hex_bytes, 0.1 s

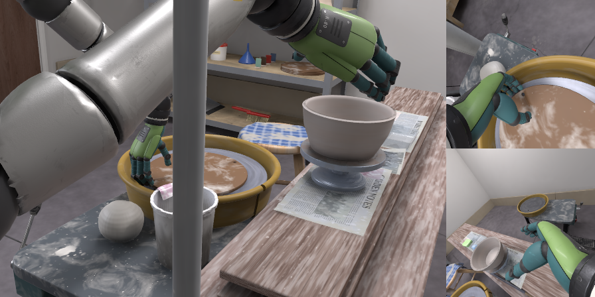R 165 119 623, 19 56 80, 95 10 -30, 96, tips 15 -12 123, 21 106 124, 4 106 125, -13 107 122, -28 104 102. L -150 499 1076, 36 89 28, 71 -45 54, 57, tips 15 -11 124, 21 -82 126, 4 -85 125, -13 -84 122, -27 -85 109. Camera 1065, 2 37 93, 100 -4 0

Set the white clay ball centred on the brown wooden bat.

8008008008008008000008008008008008008008008008008008008008008008008008008008008008006547FF8168007FF7E38008008008007FF7E98028007EC800
